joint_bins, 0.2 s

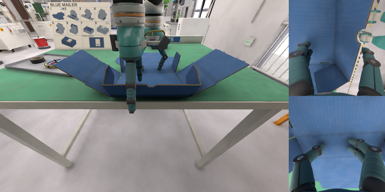R joints 95 18 -75 40 85 -82 -48, 605 -27 19, 0 0 -100, 0 100 0, 59, tips 0 -39 146, 12 37 146, -12 37 146. L joints 90 38 -77 100 85 -84 81, 418 28 34, -6 0 -100, -100 1 6, 126, tips 0 75 146, 12 -74 147, -12 -73 147. Torso joints 460. Base. Head 0 40. Camera 191 0 196, 77 0 -64, 0 -100 0

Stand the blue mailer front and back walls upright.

127 127 128 127 128 129 127 120 128 128 128 128 129 128 128 129 128 128 126 129 113 130 128 115 255 128 128 128 128 128 128 128 128 128 128 128 128 128 128 128
